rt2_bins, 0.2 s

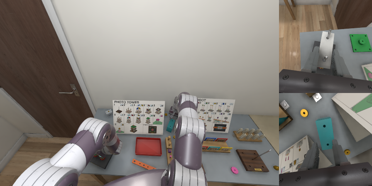R 488 -467 899, -1 1 -100, 70 72 0, 35. L 400 145 957, 42 57 -70, 80 -61 -2, 33. Base. Head -17 43. Camera 22 -27 1742, 70 -21 -69, -29 -96 0

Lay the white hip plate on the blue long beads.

0 128 128 128 128 128 128 161 128 128 107 128 128 128 186 128 128 128 128 128
